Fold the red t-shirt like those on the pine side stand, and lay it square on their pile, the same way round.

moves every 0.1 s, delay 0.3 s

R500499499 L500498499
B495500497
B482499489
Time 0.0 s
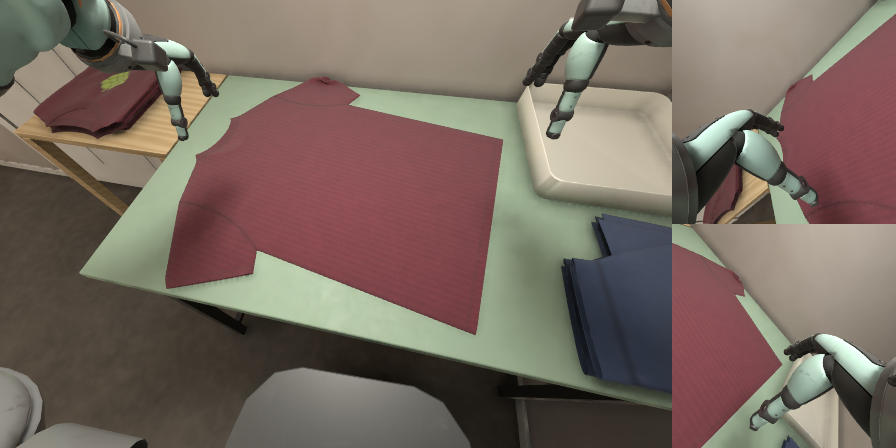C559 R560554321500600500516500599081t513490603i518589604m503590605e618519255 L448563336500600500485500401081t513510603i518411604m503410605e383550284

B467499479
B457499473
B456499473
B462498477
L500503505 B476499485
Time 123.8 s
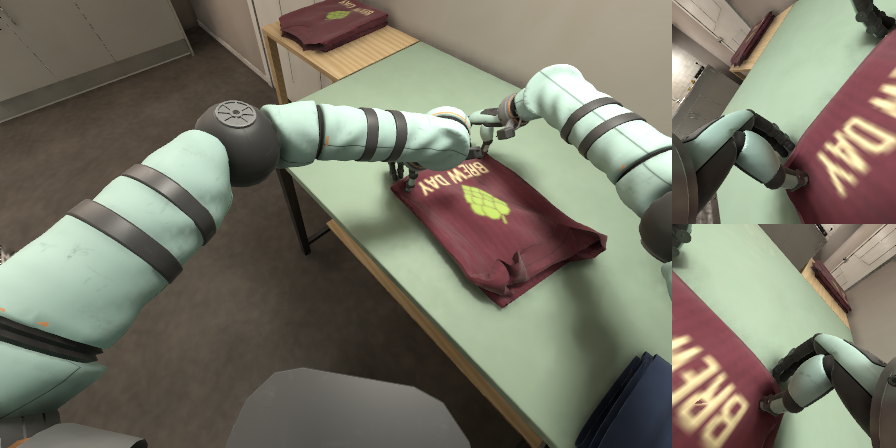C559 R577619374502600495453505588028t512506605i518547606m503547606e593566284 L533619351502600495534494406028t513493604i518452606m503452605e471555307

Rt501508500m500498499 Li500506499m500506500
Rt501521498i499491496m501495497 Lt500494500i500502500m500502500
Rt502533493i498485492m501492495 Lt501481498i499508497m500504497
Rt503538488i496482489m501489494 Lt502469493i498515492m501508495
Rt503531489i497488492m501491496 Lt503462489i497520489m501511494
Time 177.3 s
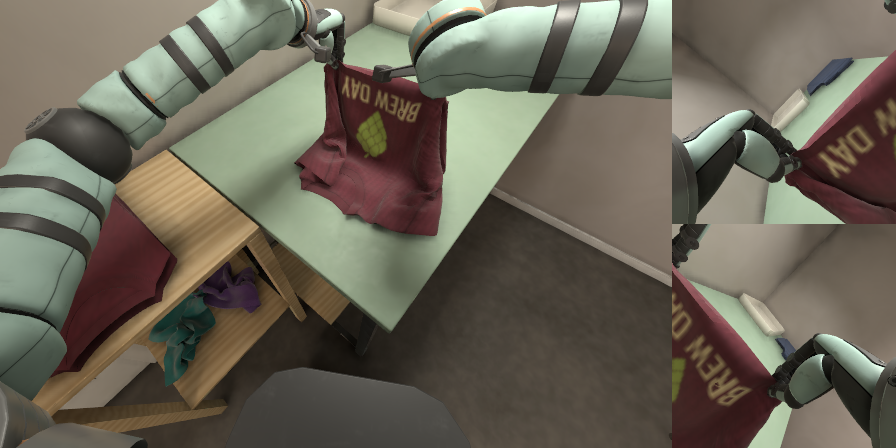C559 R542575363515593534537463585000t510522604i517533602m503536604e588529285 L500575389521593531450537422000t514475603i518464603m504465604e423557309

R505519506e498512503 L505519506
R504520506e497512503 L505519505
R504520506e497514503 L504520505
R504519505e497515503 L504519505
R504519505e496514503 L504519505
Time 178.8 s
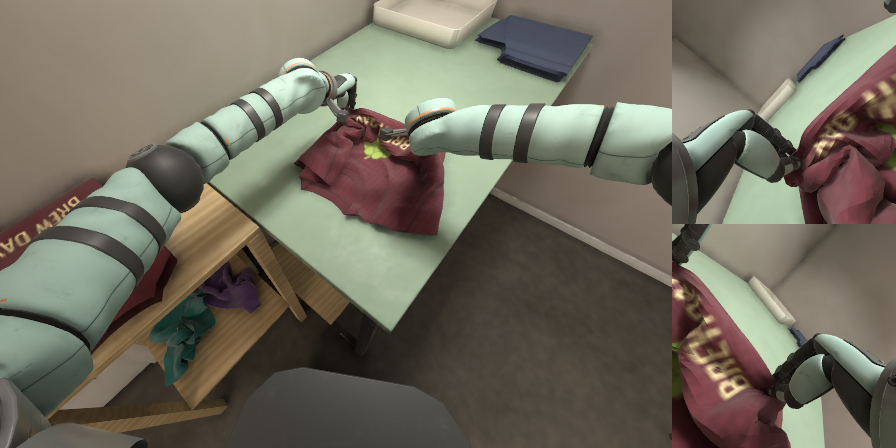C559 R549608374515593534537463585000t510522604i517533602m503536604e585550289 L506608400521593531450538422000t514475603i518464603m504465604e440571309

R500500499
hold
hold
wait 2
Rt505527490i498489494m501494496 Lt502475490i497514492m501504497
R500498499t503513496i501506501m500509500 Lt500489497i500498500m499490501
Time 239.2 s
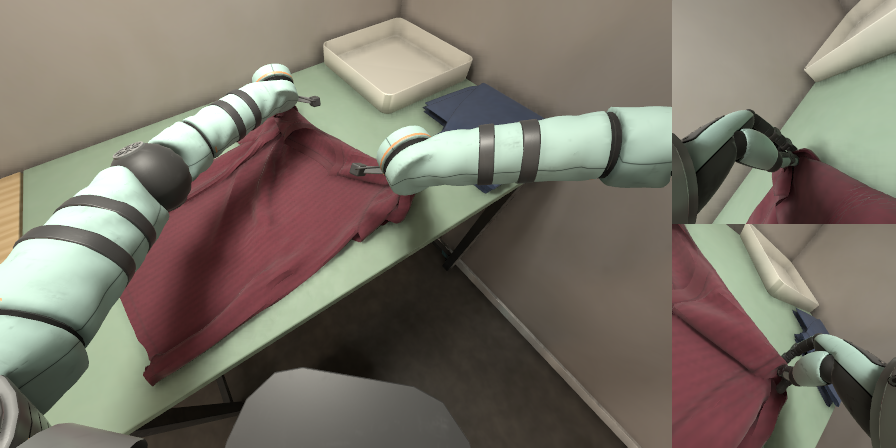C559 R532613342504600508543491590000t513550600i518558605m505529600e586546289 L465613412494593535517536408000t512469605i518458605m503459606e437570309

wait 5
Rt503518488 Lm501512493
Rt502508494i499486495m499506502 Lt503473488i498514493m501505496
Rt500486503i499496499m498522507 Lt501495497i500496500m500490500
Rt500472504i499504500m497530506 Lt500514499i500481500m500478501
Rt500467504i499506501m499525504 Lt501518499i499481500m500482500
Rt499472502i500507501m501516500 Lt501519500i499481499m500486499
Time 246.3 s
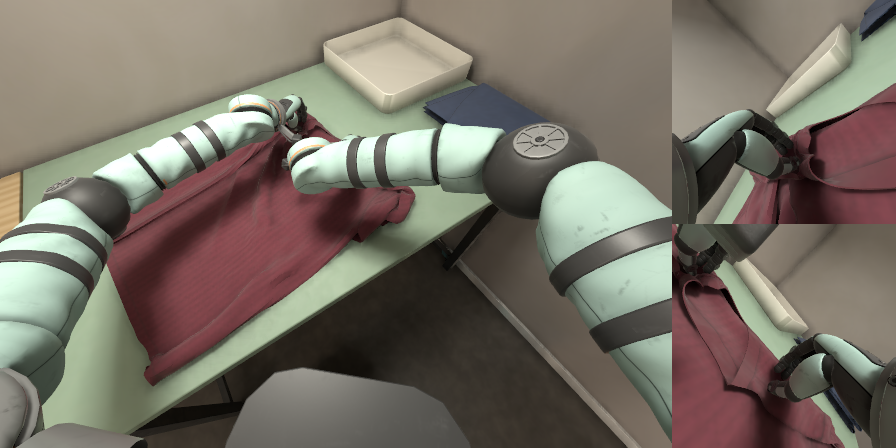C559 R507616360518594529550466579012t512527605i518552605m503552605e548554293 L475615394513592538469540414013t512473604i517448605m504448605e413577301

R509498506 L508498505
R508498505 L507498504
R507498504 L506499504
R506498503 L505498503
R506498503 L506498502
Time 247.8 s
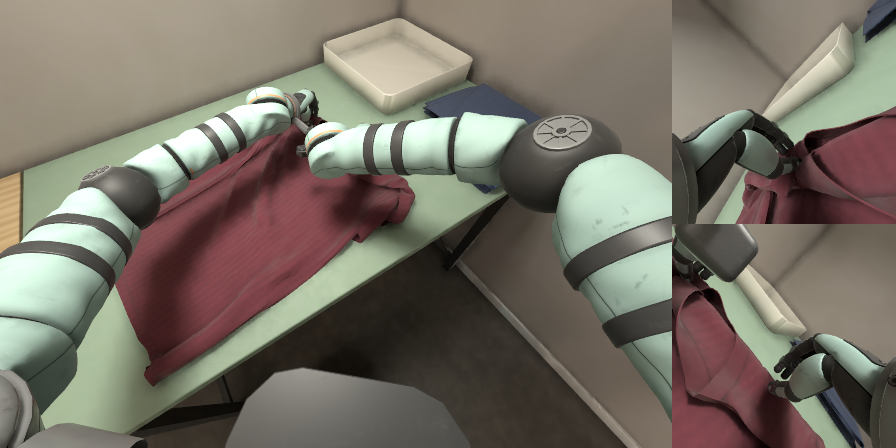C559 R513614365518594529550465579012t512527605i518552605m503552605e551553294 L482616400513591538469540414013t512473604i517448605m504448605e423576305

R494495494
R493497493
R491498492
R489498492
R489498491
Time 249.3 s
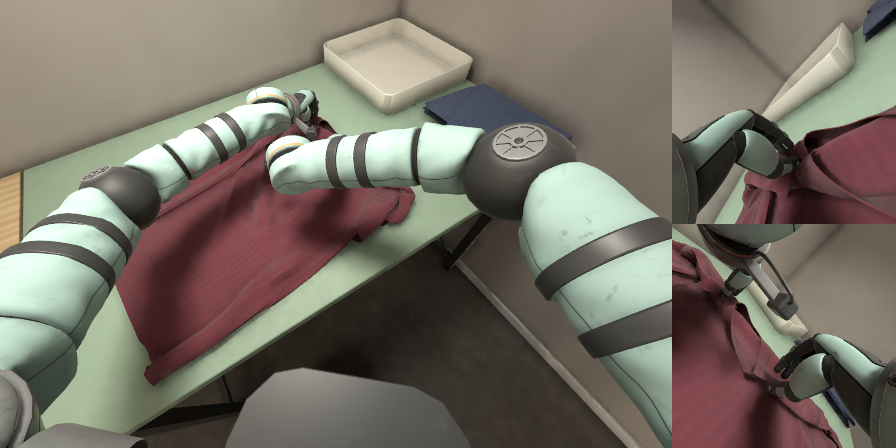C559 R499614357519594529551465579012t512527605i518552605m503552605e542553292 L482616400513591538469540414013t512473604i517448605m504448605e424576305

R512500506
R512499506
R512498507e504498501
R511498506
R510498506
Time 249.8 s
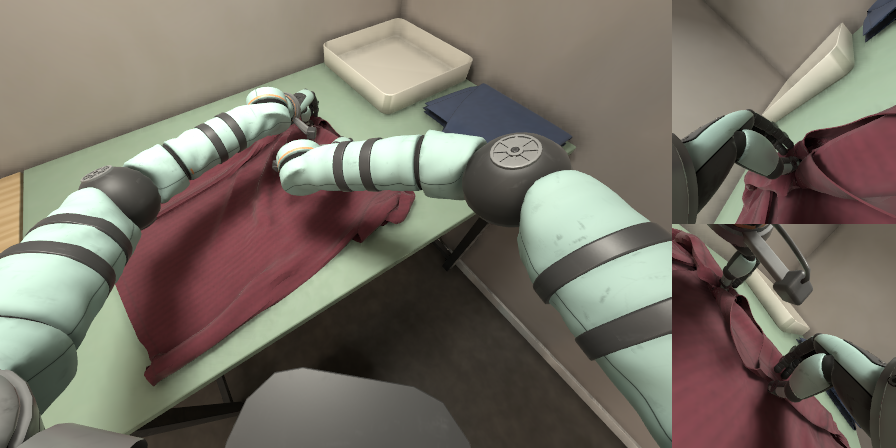C559 R503617360519594529551466579012t512527605i518552605m503552605e543556292 L482616400513591538469540414013t512473604i517448605m504448605e424576305

R511498506
R510498506
R509498505
R509498505
R509497504
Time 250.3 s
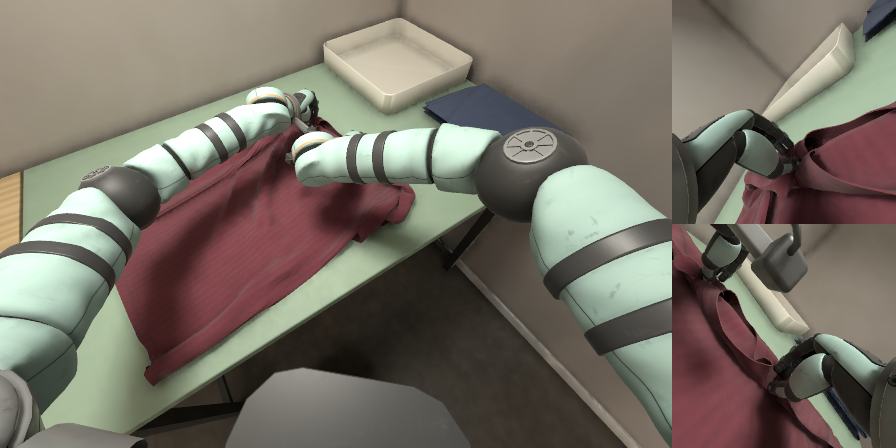C559 R509617364519594529551466579012t512527605i518552605m503552605e546555293 L482615400513591538469540414013t512473604i517448605m504448605e424576305

R508497504
R507498504
R506498503
R506498502
R504498501
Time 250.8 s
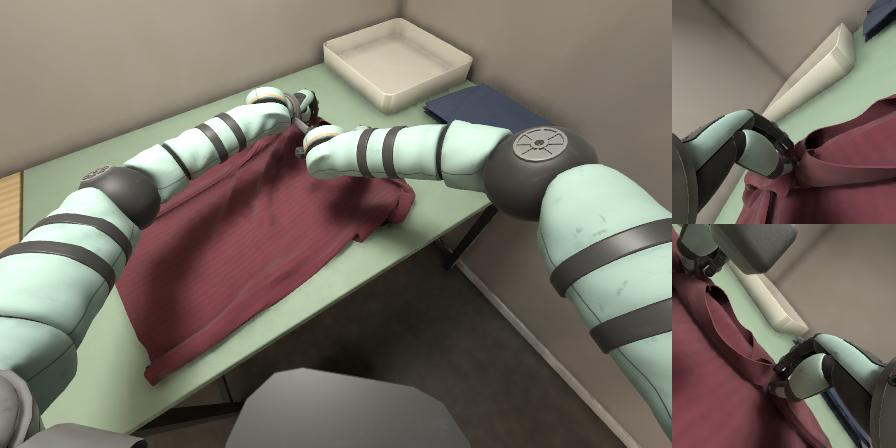C559 R513617367519594529551466579012t512527605i518552605m503552605e548555293 L482615400513591538469540414013t512473604i517448605m504448605e423576305

hold
hold
R501498498 L501498499
R503498500 L503499501
R505498502 L506499503500500499500
R507499503 L508499504
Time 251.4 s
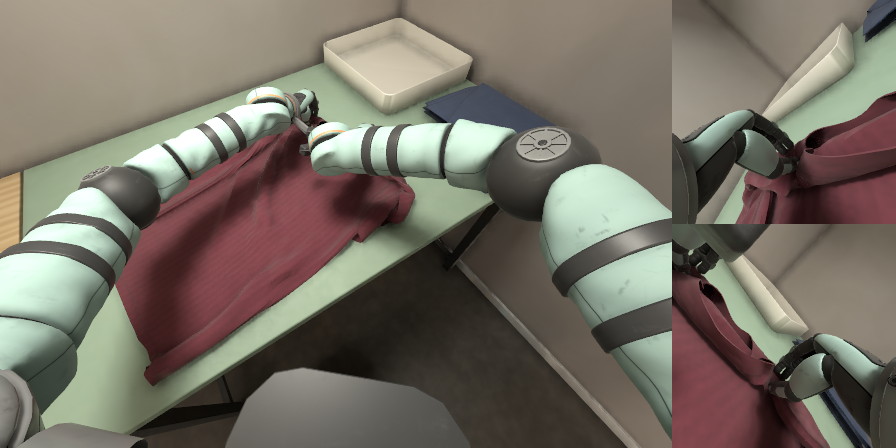C559 R514617369519594529551466579012t512527605i518552605m503552605e549556293 L482615400513591538469540414013t512473604i517448605m504448605e423576305

R508499504499499500500 L509499504t500501500
R507499503 L508500504501500500500
R506498502 L506500503
R504498501 L504499501
L502498499t501500501
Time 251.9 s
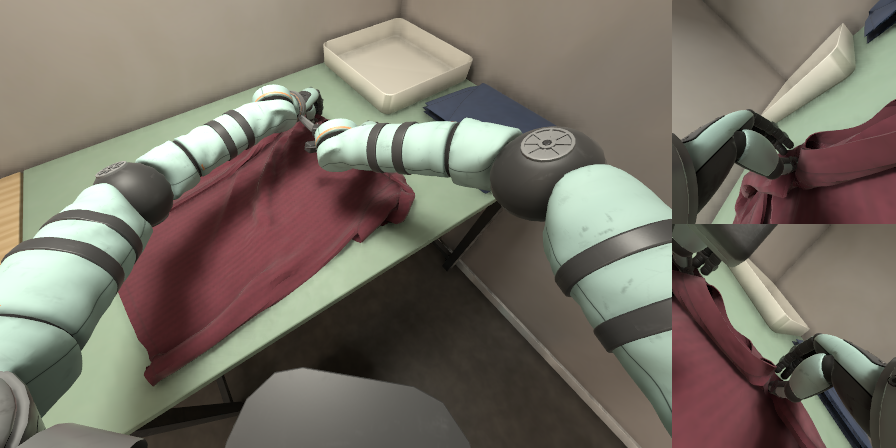C559 R517617371518594528550466580012t513527605i518552605m503552605e550556294 L485616403514591538470541414013t512473604i517448605m504448605e428576306

hold
hold
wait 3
B501499500
hold
Lt500501499 B502499500
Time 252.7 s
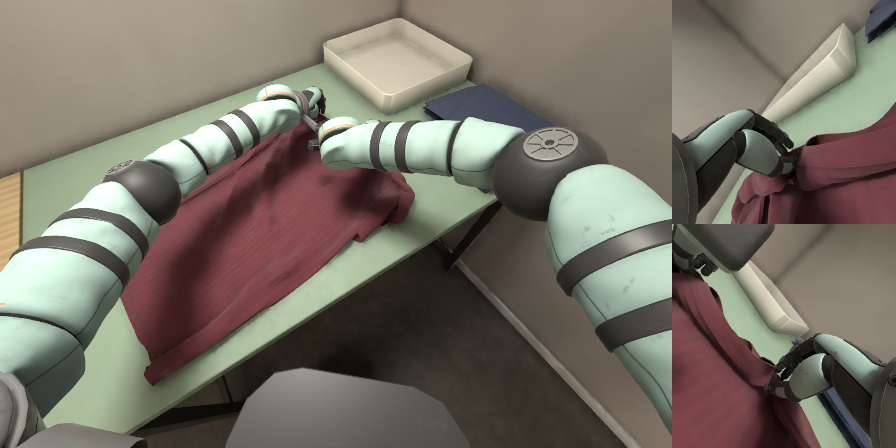C559 R518617372518594528550466580012t513527605i518552605m503552605e551556294 L486617404514591539470541414013t513473605i517448605m504448605e431576307

B502499500
B502498500
B502498500
R501498498 B502498500
B503498500
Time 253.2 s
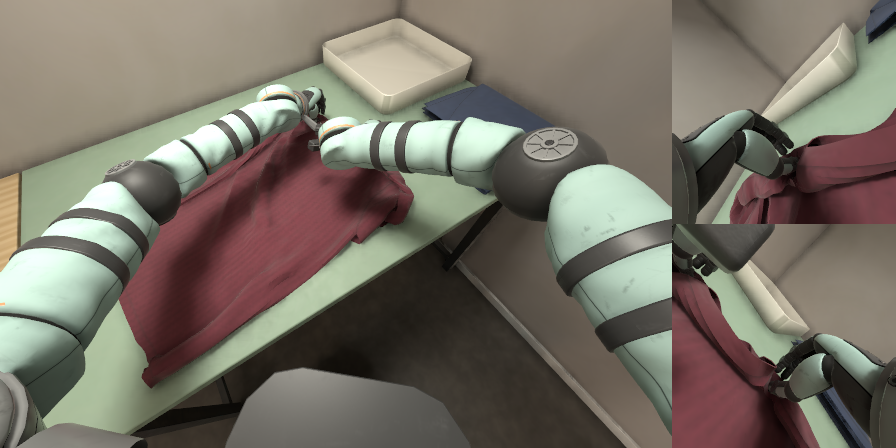C559 R518617372518594528550466580012t513527605i518552605m503552605e551556293 L486617404514591539470541414013t513474604i517448605m504448605e431576306

B503497500
B503497500
B503497500
Lt501500501 B504497500
B504497500
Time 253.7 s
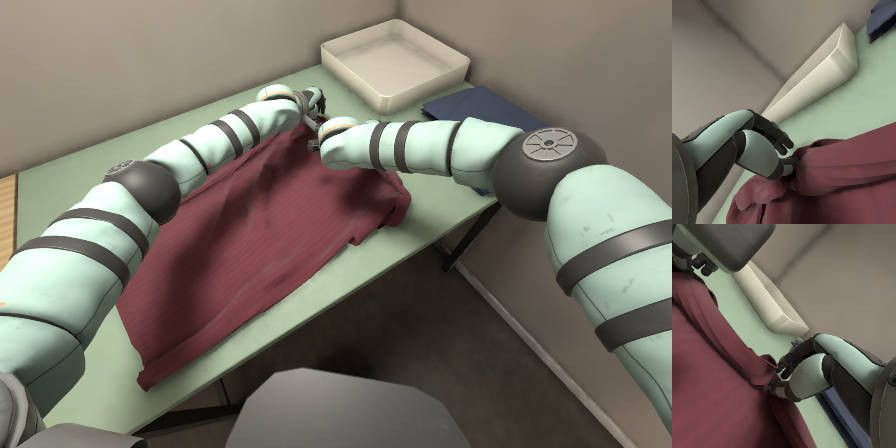C559 R518617372518594528550466580012t513527605i518552605m503552605e551556293 L486617404514591539470541414014t513474604i517448605m504448605e431576306

B504497500
Lt500499500 B504497500
B504497500
B504497500
B504496500
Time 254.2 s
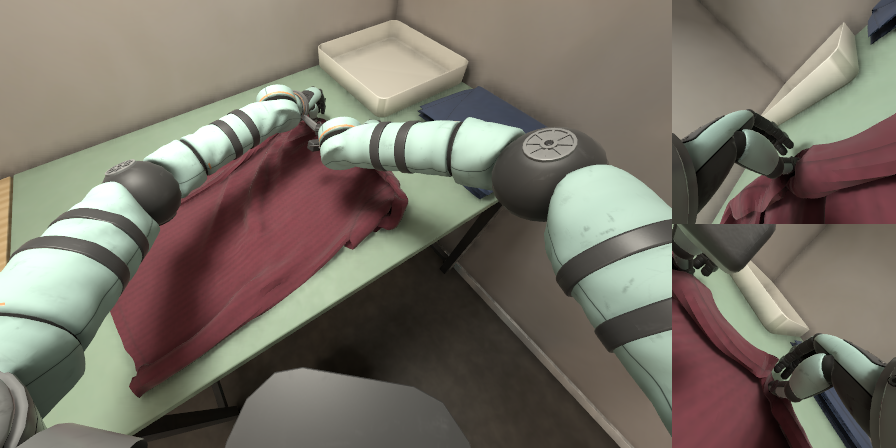C559 R518617372518594528550466580012t513527605i518552605m503552605e551556293 L486617404514591539470541414014t513474605i517448605m504448605e431576306

B504496500
B504497500
B504497500
B504497500
B503497500
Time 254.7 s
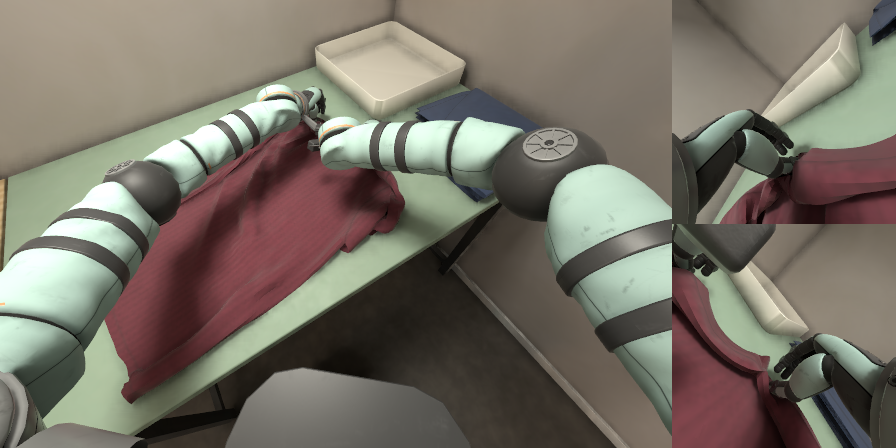C559 R518617372518594528550466580012t513527605i518552605m503552605e551556293 L486617404514591539470541414013t513473605i517448605m504448605e431576306

B503497500
B504497500
B504497500
B503497500
B503497500
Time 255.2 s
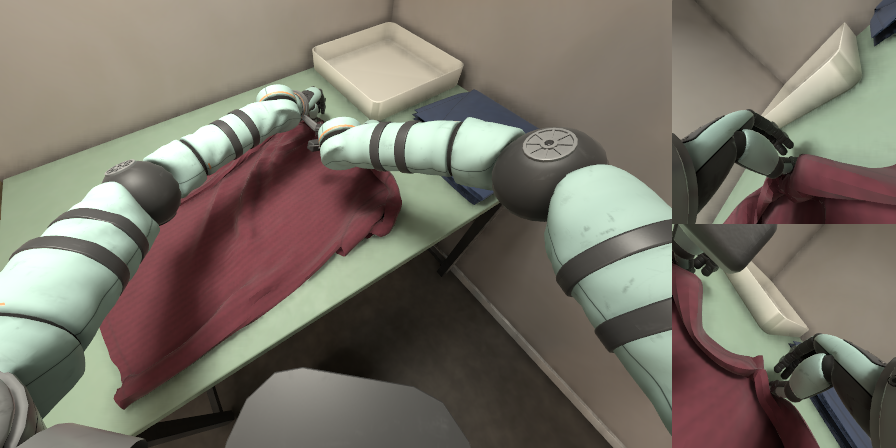C559 R518617372518594528550466580012t513527605i518552605m503552605e551556293 L486616404514591539470541414013t513473605i517448605m504448605e431576306

B503497500
B503498500
B502498500
B502498500
hold
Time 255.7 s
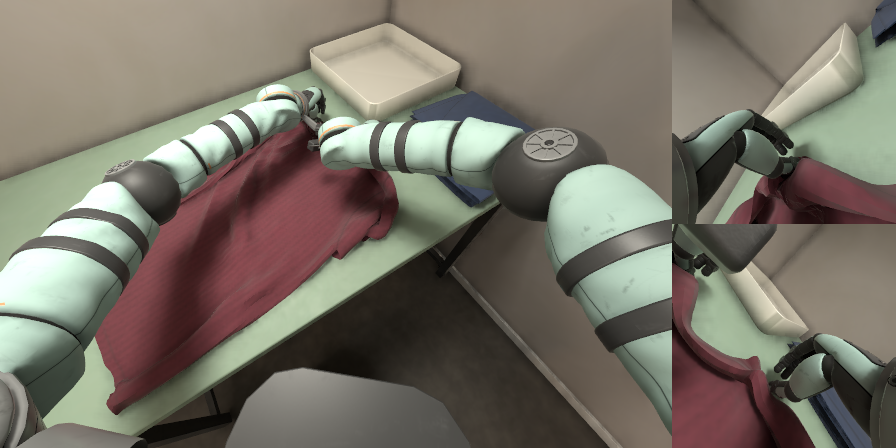C559 R518617372518594528550466580012t513527605i518552605m503552605e551556293 L486616404514591539470541414013t513473605i517448605m504448605e431576306

B502499500
hold
B501499500
hold
hold
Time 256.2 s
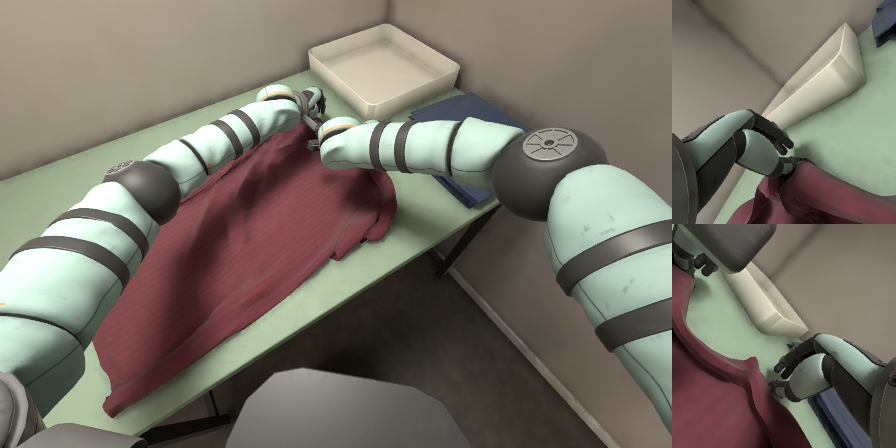C559 R518617372518594528550466580012t513527605i518552605m503552605e551556294 L486616404514591539470541414013t513473605i517448605m504448605e431576307

B502498500
B508493500
B513489500
R504501501500500501500 B512490500
hold
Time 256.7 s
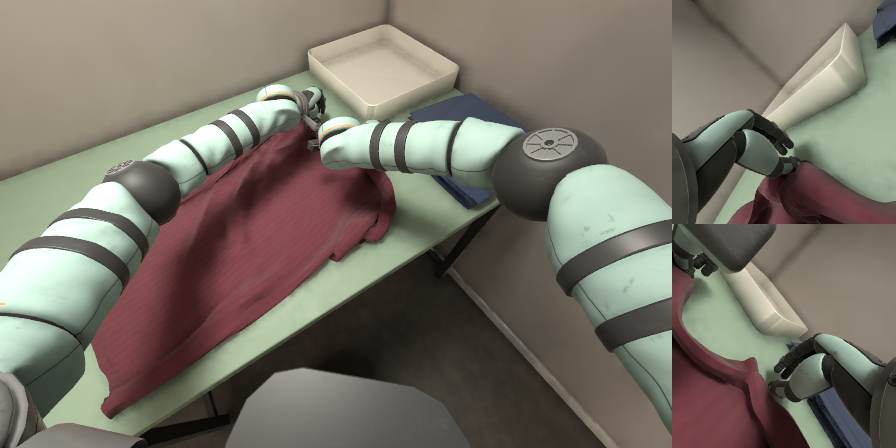C559 R518617372519594528550466580012t513527605i518552605m503552605e551556294 L486616405514591539470541414013t513473605i517448605m504448605e431576307

hold
hold
hold
hold
hold
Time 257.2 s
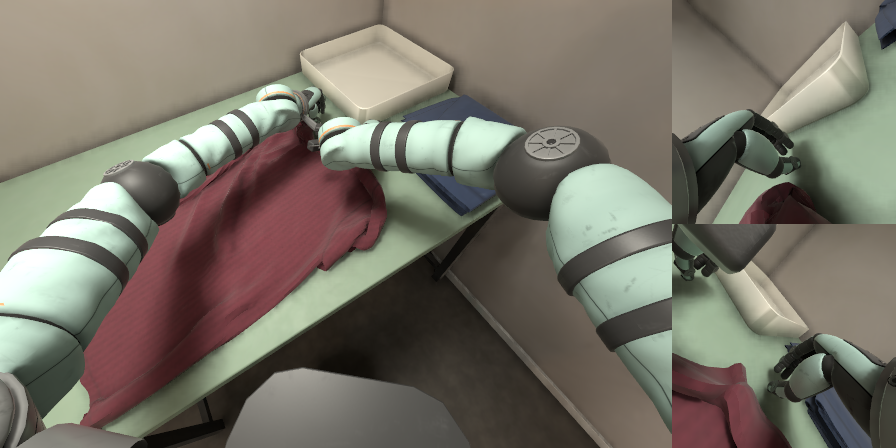C559 R518617371518594529550466580012t513527605i518552605m503552605e551556293 L486616404514591539470541414013t513473605i517448605m504448605e430576306

hold
hold
hold
R500492498t500496500i500504500m500504500 L500491497t500504500i500496500m500496500
R501486498t500490500i500510500m500510500 L500486498t500510500i500490500m500490500
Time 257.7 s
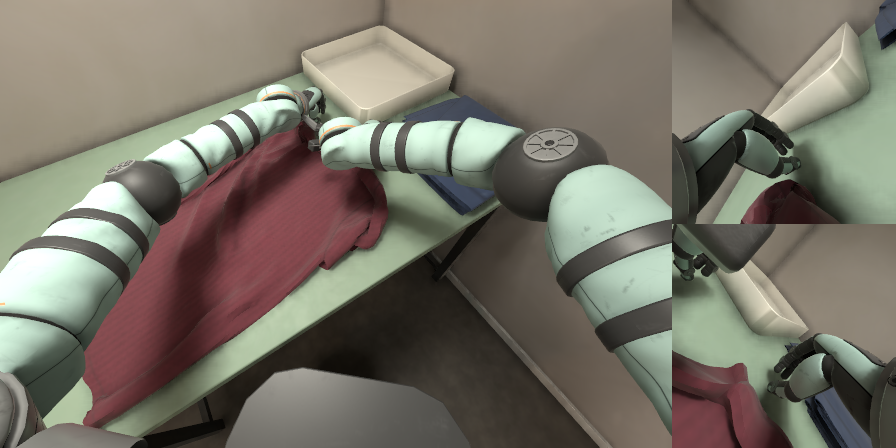C559 R518617372518594528550466580012t513527605i518552605m503552605e551556293 L486617404514591539470541414013t513473605i517448605m504448605e431576306

R500482497t500487500i500513500m500513500 L500482497t500513500i500488500m500487500
R499481497501500500500 L500480496
R498481497m500505500 L498480496i500495500m500495500
R497482496 L497482495
R497484494 L495485495499500501500
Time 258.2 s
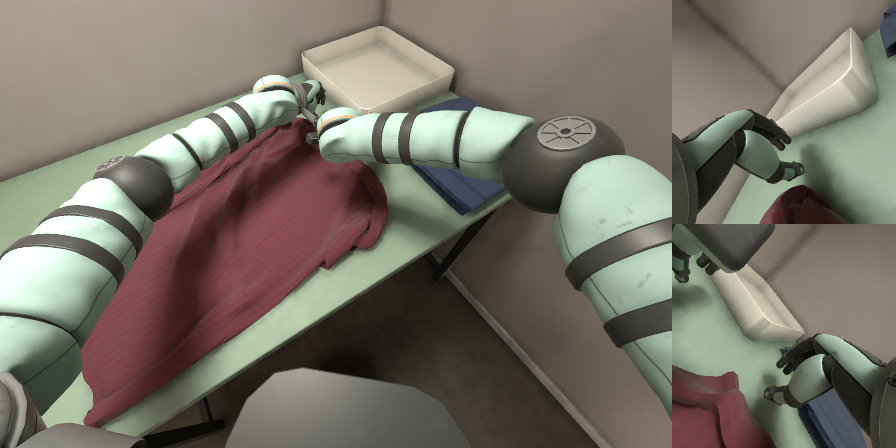C559 R518611372518594529550466580033t512517605i518562605m503563605e552553294 L486611404514591539470541414033t513483605i517438605m504437605e429574307

R496486492499500500500 L493487495
R496487490497500501500 L490488494498500501500
R495488487497500502500 L486489494497500501500
R495489485496499503500 L483489494496500501500
R495491484495499503500e505489499 L481491493496500501500
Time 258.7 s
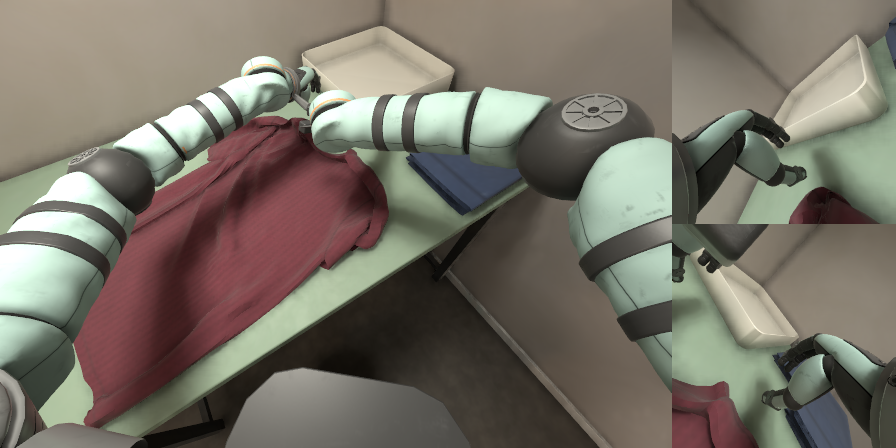C559 R515603369518594528550467580039t512513605i518565605m503566605e553548294 L482603402513592538469540414040t513487605i518435605m504434605e424570307

R495493483495499503500e505491499 L481493493496500502500
R495494483495499503500 L481495494495500502500
R496496484495499503500 L483496495495500501500
R497497487495499503500 L486497495497500501500
R499498492 L492498496498500501500
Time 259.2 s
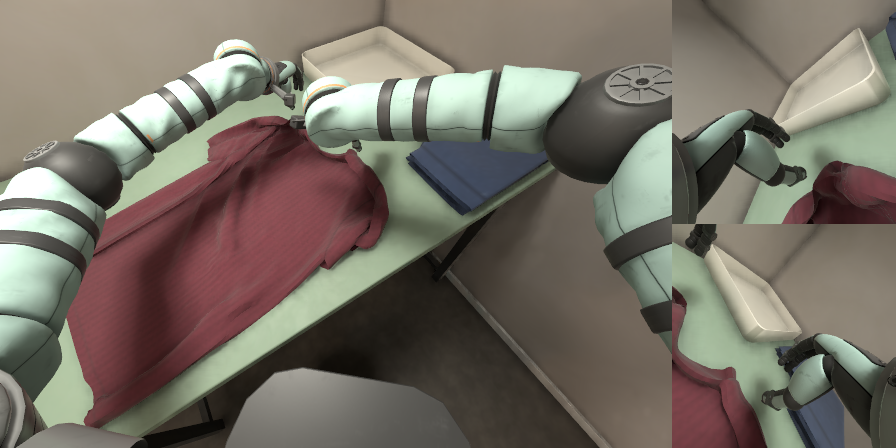C559 R512599361512597520550476583040t512513605i518565605m503566605e557542294 L472599399511595531468532411040t513487605i518435605m504434605e416566306

hold
hold
hold
hold
hold
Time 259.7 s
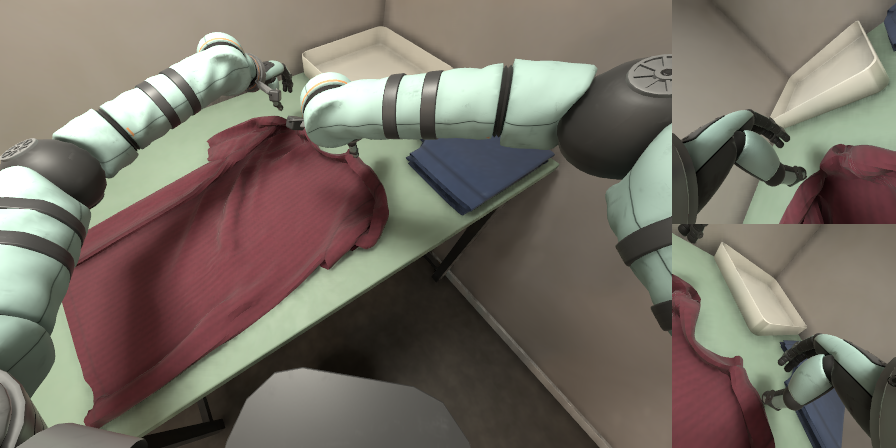C559 R511599356509598515550482585040t512513605i518565605m503566605e559541294 L467599398509596526468528409040t513487605i518435605m504434605e412564304

L502498499
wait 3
B499501500
B494505500
B487510500
B481515499
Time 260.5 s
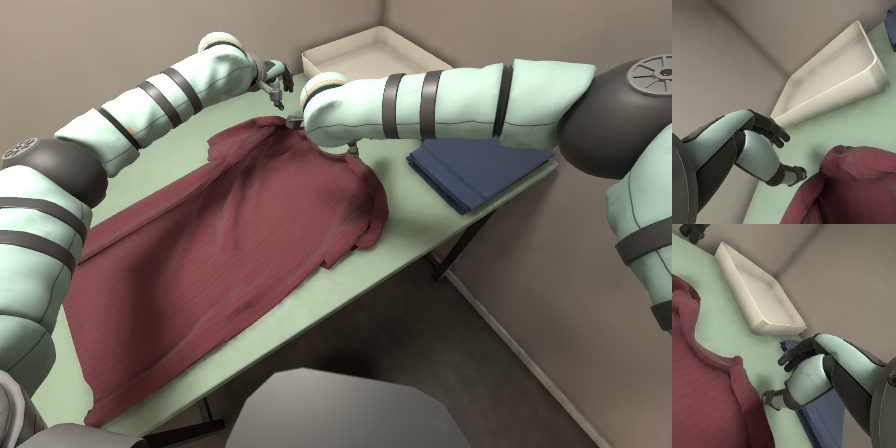C559 R511599356509598515550482585040t512513605i518565605m503566605e559541294 L467599398509596526468528409040t513487605i518435605m504434605e413564305

B475520499
B469525500
R499498498 B463529500
B459533499
B455536499
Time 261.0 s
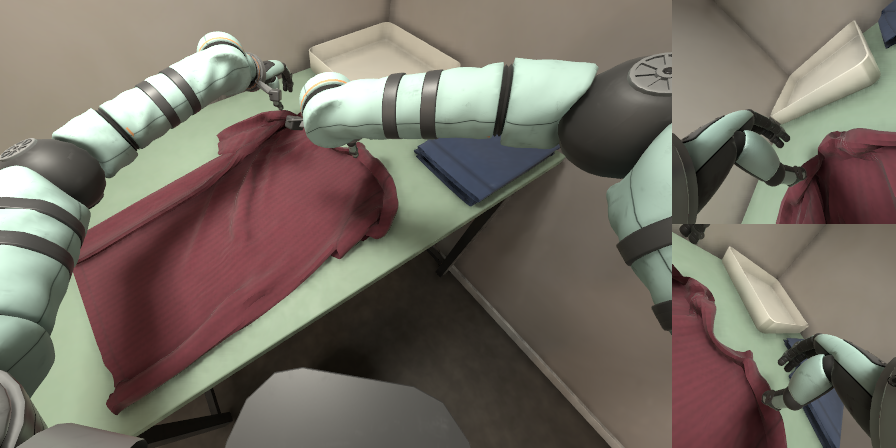C559 R510599356509598515550482585040t512513605i518565605m503566605e558540293 L467599398509596526468528409040t513487605i518435605m504434605e411564304

B452538499
B449540499
B448542500
B447543500
B447543499
